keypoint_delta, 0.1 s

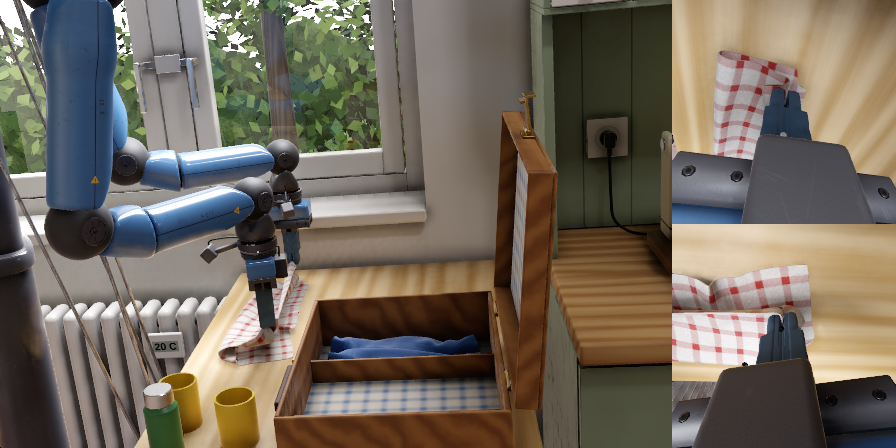R -181 590 1435, 0 100 0, 12 0 -99, 3. L -150 594 1777, 0 100 0, 99 0 -11, 2. Base. Camera 659, -3 28 96, 100 10 0

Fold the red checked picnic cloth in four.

R504509499500500504500500495 L503509500496501501505501500 B500500500
